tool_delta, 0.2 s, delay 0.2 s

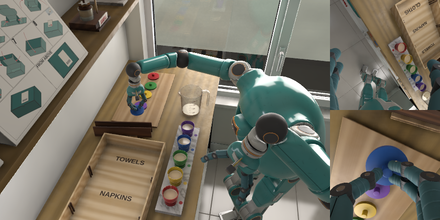R -178 1072 1206, -1 100 0, -97 0 -24, 7, tips 0 -12 145, 12 13 146, -12 13 146. L 142 731 509, -37 93 7, -63 -31 71, 126, tips 0 75 145, 12 -74 147, -12 -74 147. Base. Camera 1170, -2 67 74, 100 3 0

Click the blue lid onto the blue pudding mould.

R573451476500500500493t500506497i500495498m500494498 L500500501500500500500 B500500500
